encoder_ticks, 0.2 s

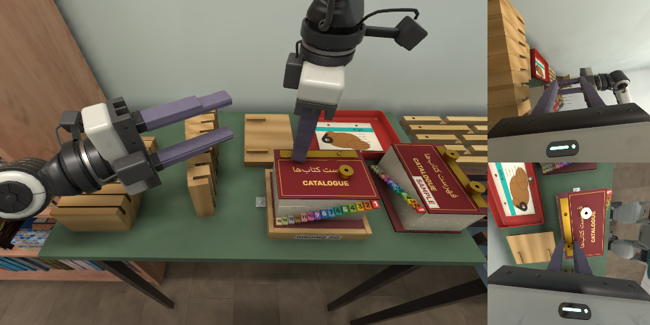R joints 139 17 -134 101 -44 64 159, 431 -100 124, 0 0 -100, -97 26 0, 22. L joints 94 68 -114 137 109 18 58, 425 33 196, 49 -87 0, 0 0 100, 56. Torso joints 257. Base. Head 0 50. Camera 147 0 421, 64 0 -77, 0 -100 0
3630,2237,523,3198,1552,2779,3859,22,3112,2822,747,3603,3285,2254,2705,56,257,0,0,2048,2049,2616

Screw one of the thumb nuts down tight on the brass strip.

3660,2205,479,3195,1604,2752,4010,32,3114,2822,747,3603,3289,2253,2703,56,256,0,0,2048,2048,2616
